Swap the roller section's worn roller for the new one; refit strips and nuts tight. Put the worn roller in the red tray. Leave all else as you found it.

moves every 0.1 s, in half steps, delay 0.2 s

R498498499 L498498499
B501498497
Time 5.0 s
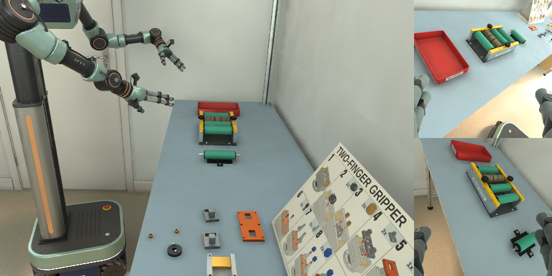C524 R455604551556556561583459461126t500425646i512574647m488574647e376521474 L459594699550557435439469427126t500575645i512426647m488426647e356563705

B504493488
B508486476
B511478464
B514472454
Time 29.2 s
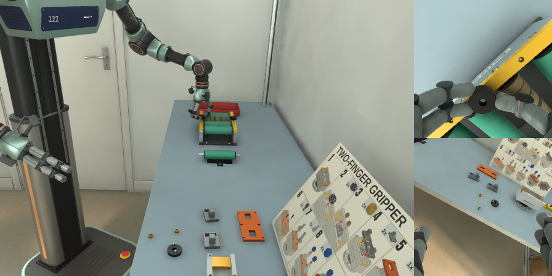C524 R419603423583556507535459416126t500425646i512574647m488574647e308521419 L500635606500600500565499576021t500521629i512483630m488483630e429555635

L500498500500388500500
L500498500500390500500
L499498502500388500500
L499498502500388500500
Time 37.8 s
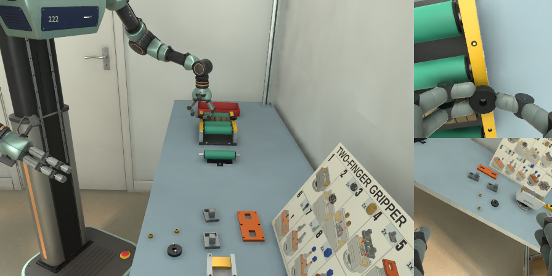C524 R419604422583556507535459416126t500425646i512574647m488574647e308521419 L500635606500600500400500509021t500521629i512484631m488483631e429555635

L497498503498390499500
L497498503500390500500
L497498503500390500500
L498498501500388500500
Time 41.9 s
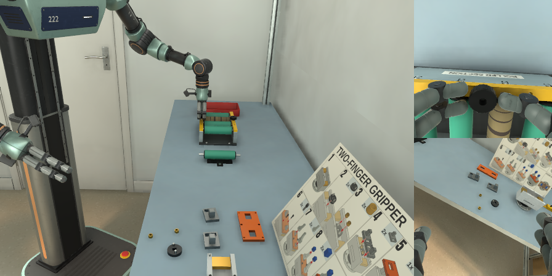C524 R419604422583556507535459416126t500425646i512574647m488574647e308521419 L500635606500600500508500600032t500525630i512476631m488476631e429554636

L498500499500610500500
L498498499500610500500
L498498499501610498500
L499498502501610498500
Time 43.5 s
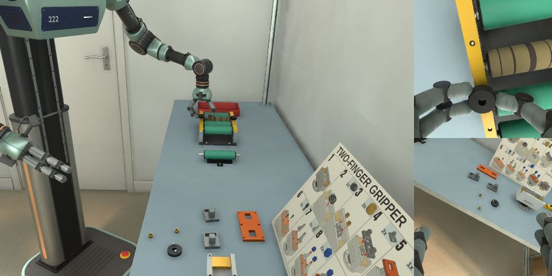C524 R419604422583556507535459416126t500425646i512574647m488574647e308521419 L500635606500600500598500479023t500522630i512481631m488481631e429555636

L500498500500412500500t500494497i500502498m500504498
L500498500500394500500t500493497m500505498
L500498500500390500500i500503498m500505498
L500498500501388498500i500504498m500506497
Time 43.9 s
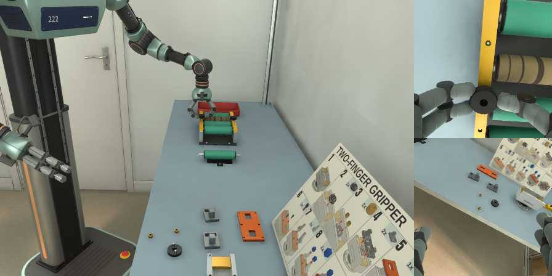C524 R419603422583556507535459416126t500425646i512574647m488574647e308521419 L500635606500600500599500514023t500523629i512483630m488482631e429555636

L498498501501390498500t500494497i500505498m500507497
L498498501498390499500t500493497
L499498502498390499500t500492497i500506498m500508498
L499496502500390500500
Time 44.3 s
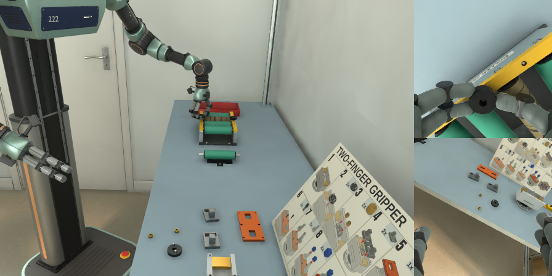C524 R419603422583556507535459416126t500425646i512574647m488574647e308521419 L500635606500600500556499583021t500521629i512483630m488483630e429555636

L499496502500390500500
L500498500500390500500
L499498502500388500500t500493497
L499498502500388500500t500492496m500508496
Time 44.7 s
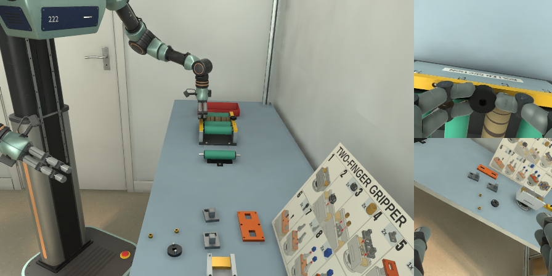C524 R419604422583556507535459416126t500425646i512574647m488574647e308521419 L500635606500600500478500597021t500521630i512483630m488483631e429554636

L499498502500390500500
L498498501498392499500
L498498501498392499500
L498498501500388500500
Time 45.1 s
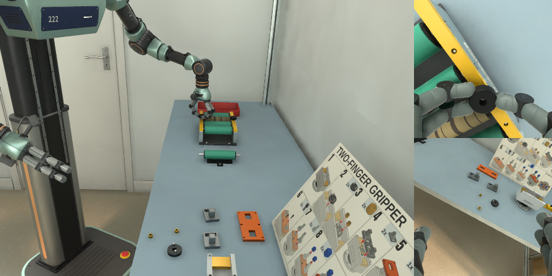C524 R419604422583556507535459416126t500425646i512574647m488574647e308521419 L500635606500600501412500548020t500521630i512484630m488483631e429555636

L498498501500388500500
L498498501500390500500
L498498501498390499500
L498498501498390499500
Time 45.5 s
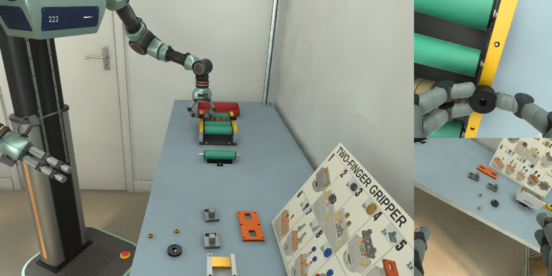C524 R419604422583556507535459416126t500425646i512574647m488574647e308521419 L500635606500600500405500469020t500521630i512484631m488483631e429554636

L498498501500390500500
L498498501500390500500
L498498501500388500500
L498498501500392500500
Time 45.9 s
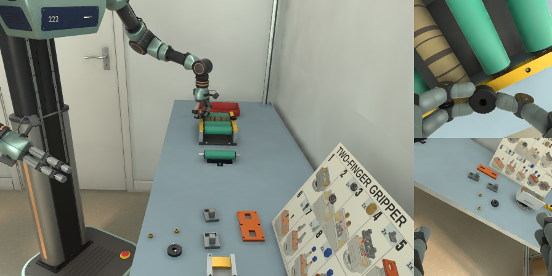C524 R419603422583556507535459416126t500425646i512574647m488574647e308521419 L500635606500600500459500409020t500521630i512484631m488483631e429554636

L498498499500392500500
L498498499500388500500
L499498502500398500500
L499496502500438500500
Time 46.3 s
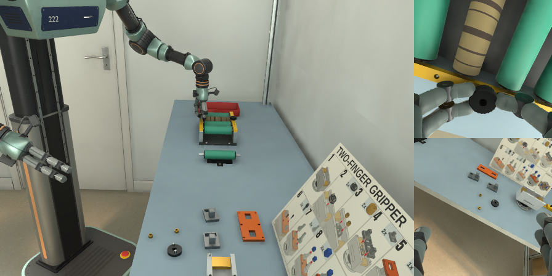C524 R419604422583556507535459416126t500425646i512574647m488574647e308521419 L500634606500600500540500408020t500521630i512484631m488483631e429554636

L498492499500476500500
L498494499t500494497m500506498
Lt500495498i500504498
hold
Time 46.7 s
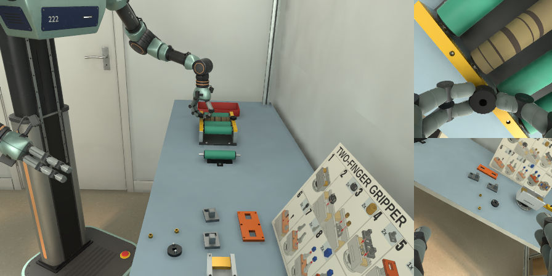C524 R419604422583556507535459416126t500425646i512574647m488574647e308521419 L500634606500600500579500438020t500521630i512484631m488483631e429554636

hold
L498490501t500494497
L498480499500504500500
L499470496500512500500
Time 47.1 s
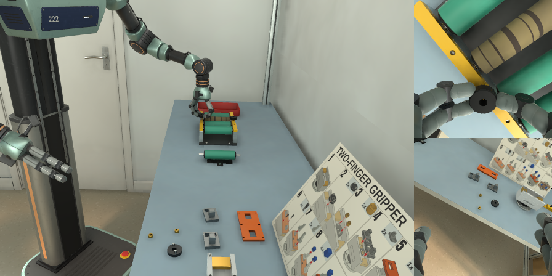C524 R419603422583556507535459416126t500425646i512574647m488574647e308521419 L500634606500600500579501438021t500521630i512484631m488483631e429554636

L501464488500526500500
L502472469500550500500
L504484452500576500500
L505494441500592500500m500506497
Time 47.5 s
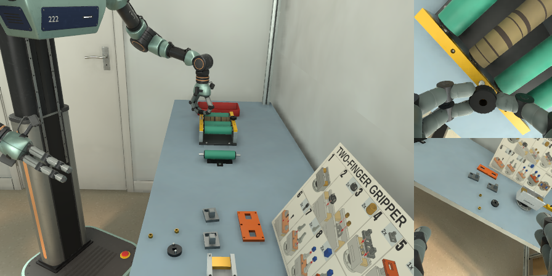C524 R419603422583556507535459416126t500425646i512574647m488574647e308521419 L500628605500600501572501431021t500521630i512484631m488483631e430552638

L506498439500596500500t500493497i500505498m500507497
L506498437498598499500t500492496i500506497
L507498436498602499500m500508496
L506498437500600500500
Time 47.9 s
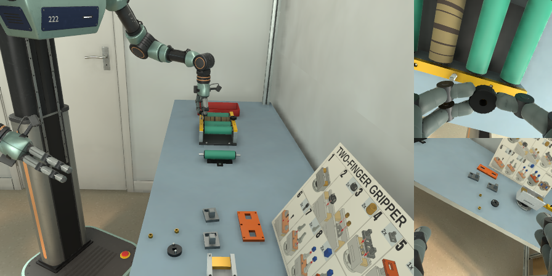C524 R419604422582556507535459416126t500425646i512574647m488574647e308521419 L501626593500600501517501401021t500521630i512484631m488483631e431559629

L506500437500602500500
L506498437500600500500
L506500437501600498500
L506506437501600498500
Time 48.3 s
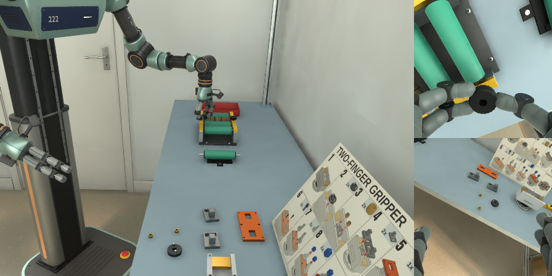C524 R419604422582556507535459416126t500425646i512574647m488574647e308521419 L503627579500600500445500417020t500521629i512484630m488483631e432567614

L505516443500594500500
L504536453500574500500
L502556469498550499500
L499576487498526499500
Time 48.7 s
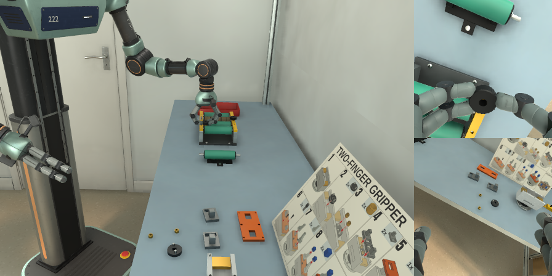C524 R419604422583556507535459416126t500425646i512574647m488574647e308521419 L505628566500600500403500475020t500521629i512484630m488483631e433571599

L501586498
L499574502
L499554502501500498500
L498534501
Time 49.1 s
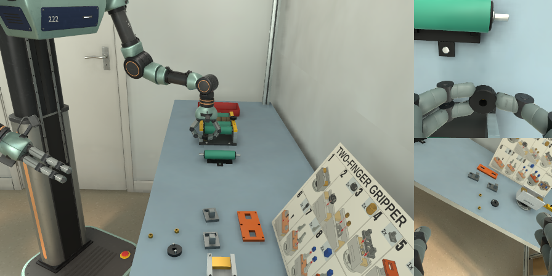C524 R419604422583556507535459416126t500425646i512574647m488574647e308521419 L505644561500600500400500498020t500521629i512484630m488483631e433572591

L498518501
L498508501t500494497i500505498m500507497
Lt500495498i500504498m500506498
hold
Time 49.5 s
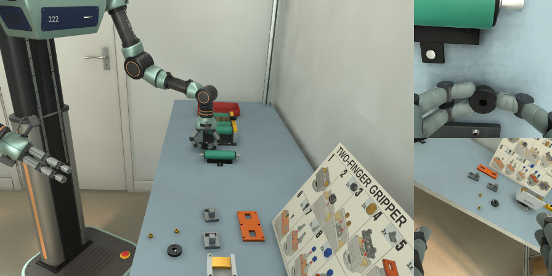C524 R419604422583556507535459416126t500425646i512574647m488574647e308521419 L505653561500600500400500499020t500521629i512484630m488483631e434572589

hold
Lt500497499i500502499m500503499
Lt500500499i500501500m500501500
Lt500501500i500499500m500499500
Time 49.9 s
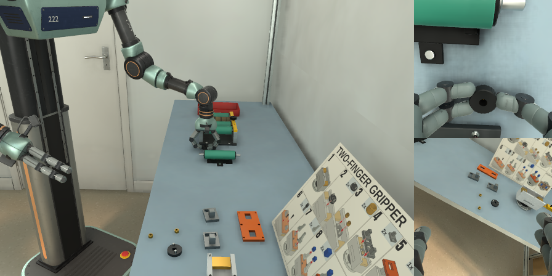C524 R419604422583556507535459416126t500425646i512574647m488574647e308521419 L505653561500600500400500499021t500521630i512484630m488483631e434572589

L499498502t500502500i500497500m500497500
L499490502t500503500i500496500m500496500
L499476502t500505500i500493500m500493499
L499456502t500503500i500495500m500495499
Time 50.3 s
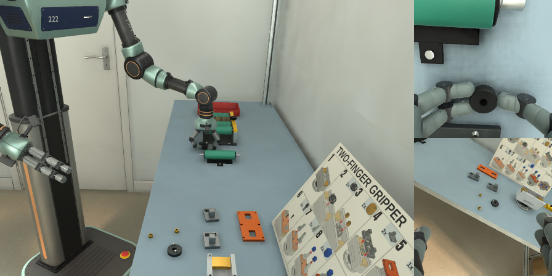C524 R419604422583556507535459416126t500425646i512574647m488574647e308521419 L505653561500600500400500498024t500523630i512482631m488482632e434572589

L499436504t500500499
L497420503500504500500t500498500
L498416508499512502500
L497428520499534502500
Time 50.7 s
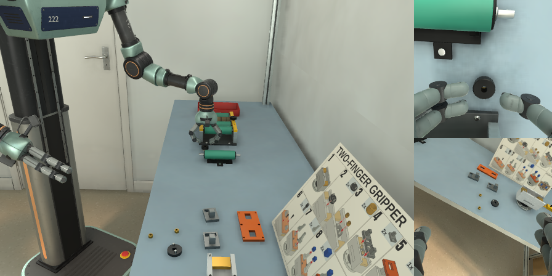C524 R419604422583556507535459416126t500425646i512574647m488574647e308521419 L505644561501600500400501498034t500527630i512476631m488476631e432573592

L496446532499560502500
L495466544499584502500
L493482550499594502500
L493492552500598500500
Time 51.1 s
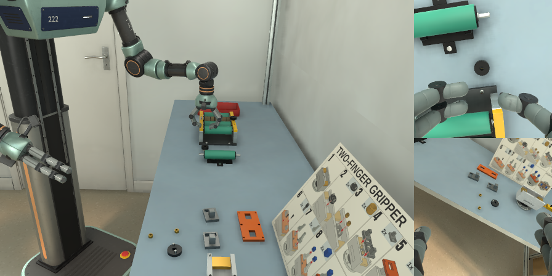C524 R419604422583556507535459416126t500425646i512574647m488574647e308521419 L504629565500600500403500524032t500525630i512476631m488476631e432572599

L493498552500602500500
L493500550499602502500
L495500550499600502500
L495500552498600501500
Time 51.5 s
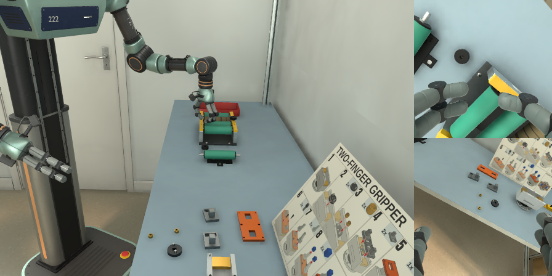C524 R419604422583556507535459416126t500425646i512574647m488574647e308521419 L503627576500600500445500583032t500525630i512476631m488476631e432569610

L493498552498600501500
L493498550498600499500
L493498552498602499500
L491498549498600501500
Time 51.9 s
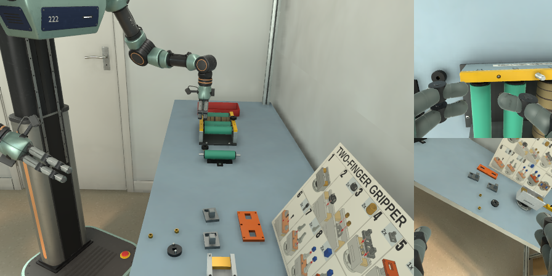C524 R419604422583556507535459416126t500425646i512574647m488574647e308521419 L502627586498600500517500599032t500525630i512476631m488476631e432563622

L493498550498600501500
L493500552498602499500
L494504548498596499500
L494516540498580499500
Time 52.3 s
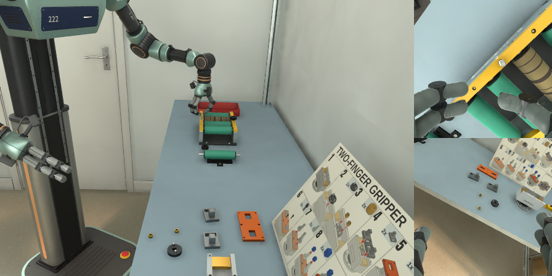C524 R419603422583556507535459416126t500425646i512574647m488574647e308521419 L501627597497600500581502559032t500525630i512476631m488476631e432556632

L495530528500554500500
L496544514500528500500
L499550504
L499538502
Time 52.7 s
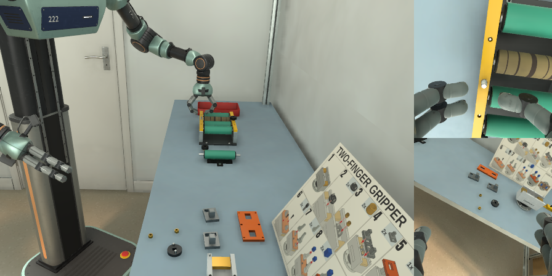C524 R419603423583556507535459416126t500425646i512574647m488574647e308521419 L500630606497600500600503505032t500525630i512476631m488476631e431553637

L498522499
L498512499
hold
hold
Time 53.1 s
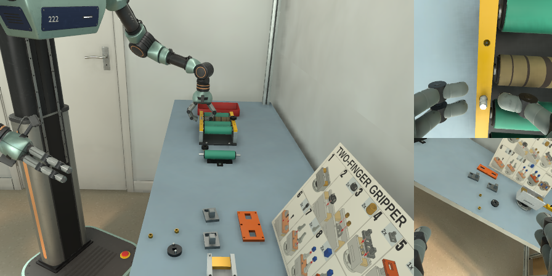C524 R419604422582556507535459416126t500425646i512574647m488574647e308521419 L500639606497600500600503501032t500525630i512476631m488476631e430557632

L498498501
Lt500496500i500504500m500505500
Lt500495500i500505500
Li500505500m500505500
Lt500497500i500505500m500505500
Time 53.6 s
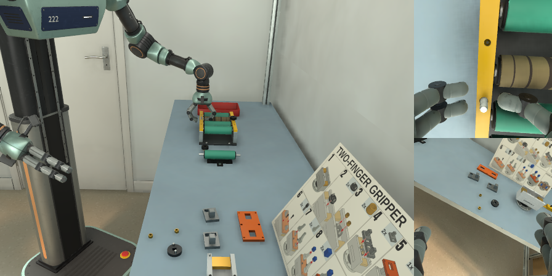C524 R419603422583556507535459416126t500425646i512574647m488574647e308521419 L500640606497600500600503501031t500524630i512477631m488476631e429558632

Lt500498500i500505500m500505500
Lt500497500i500505500m500505500
Lt500497500i500505500m500505500
Lt500496500i500505500m500505500
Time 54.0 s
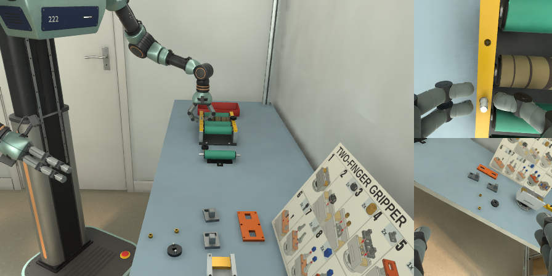C524 R419604422583556507535459416126t500425646i512574647m488574647e308521419 L500639606497600500600503501020t500520630i512483631m488483631e429558632

Lt500496500i500505500m500505500
Lt500499498i500501499m500501499
Lt500497497i500503498m500503498
Lt500494495i500505496m500505496
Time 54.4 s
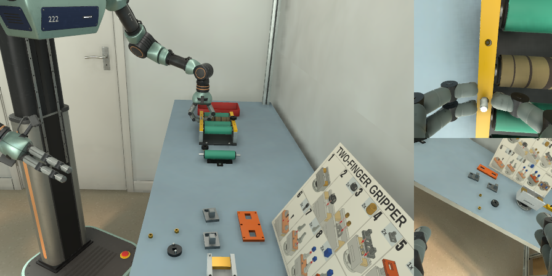C524 R419603422583556507535459416126t500425646i512574647m488574647e308521419 L499639606497600500600503501012t500517631i512487631m488487632e429558632

L500498500t500493496
L498490499t500492496i500507497m500507497
L498480499
L498468501t500493497
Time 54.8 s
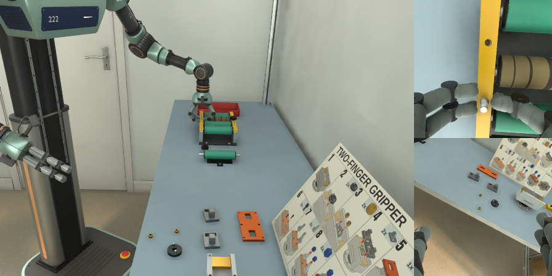C524 R419604422583556507535459416126t500425646i512574647m488574647e308521419 L499639606497600500600503501011t500516629i512488630m488488630e429558632

L498456501
L489450501
L477452502
L450468501
